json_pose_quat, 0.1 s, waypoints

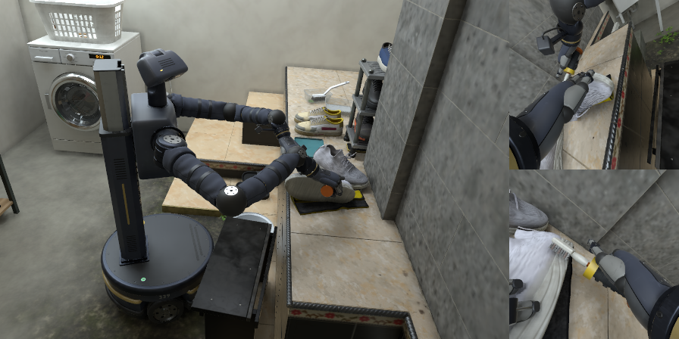R 633 -406 756, 23 -9 -97, 90 -37 25, 0, tips 66 96 78, 21 45 89, 5 40 84, -11 39 79, -29 45 71. L 540 -204 756, 6 -18 -98, -24 95 -19, 30, tips 55 -104 75, 27 -144 96, 4 -154 101, -18 -142 101, -40 -123 85. Base. Camera -10 -1408 1564, 27 81 -53, 96 -28 6
{"right": {"position": [0.633, -0.406, 0.756], "rotation": [0.103, 0.823, 0.553, 0.073], "gripper": 0.000, "thumb": [0.066, 0.096, 0.078], "index": [0.021, 0.045, 0.089], "middle": [0.005, 0.040, 0.084], "ring": [-0.011, 0.039, 0.079], "little": [-0.029, 0.045, 0.071]}, "left": {"position": [0.540, -0.204, 0.756], "rotation": [0.018, -0.123, 0.988, -0.094], "gripper": 0.030, "thumb": [0.055, -0.104, 0.075], "index": [0.027, -0.144, 0.096], "middle": [0.004, -0.154, 0.101], "ring": [-0.018, -0.142, 0.101], "little": [-0.040, -0.123, 0.085]}, "base": [0.000, 0.000, 0.000]}

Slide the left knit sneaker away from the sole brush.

{"right": {"position": [0.666, -0.413, 0.745], "rotation": [0.169, 0.843, 0.500, 0.102], "thumb": [0.064, 0.095, 0.080], "index": [0.021, 0.043, 0.084], "middle": [0.005, 0.040, 0.080], "ring": [-0.011, 0.039, 0.076], "little": [-0.029, 0.045, 0.070]}, "left": {"position": [0.541, -0.202, 0.748], "rotation": [0.010, -0.129, 0.989, -0.070], "gripper": 0.015, "thumb": [0.056, -0.104, 0.075], "middle": [0.000, -0.143, 0.112], "ring": [-0.018, -0.143, 0.100]}}
